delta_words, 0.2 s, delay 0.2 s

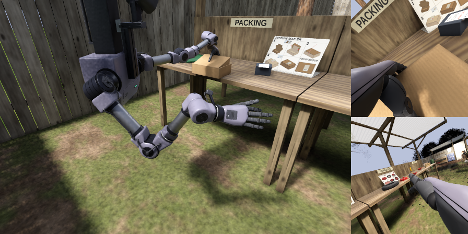R 279 378 713, 59 47 66, 80 -25 -54, 5, tips 56 104 74, 26 102 126, 5 147 108, -20 142 100, -44 121 87. L 321 375 1693, -2 100 -2, -68 -3 -73, 96, tips 14 26 117, 27 -119 118, 5 -120 123, -17 -118 117, -42 -113 95. Base. Camera 1332, -1 48 88, 100 3 0

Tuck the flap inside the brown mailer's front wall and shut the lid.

R right 0 close 1t500500500i500500500m500499500r500501500l500501499 L down 1 away 2 tipaway 1 tipright 1t500500500i500499500m500497499r500498499l500500500 B500500500
